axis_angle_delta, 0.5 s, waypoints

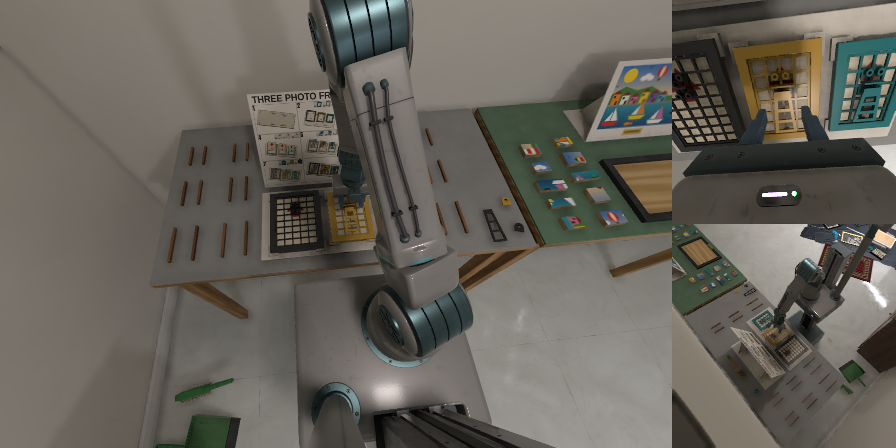R 432 50 79, 0 0 -100, -1 -100 0, 49. Base. Head -6 62. Camera -13 144 797, 47 -5 -88, -10 -99 0

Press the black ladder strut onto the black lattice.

position: -1.8 -20.0 0.9; gripper: 5.4
base: 0.0 0.0 0.0
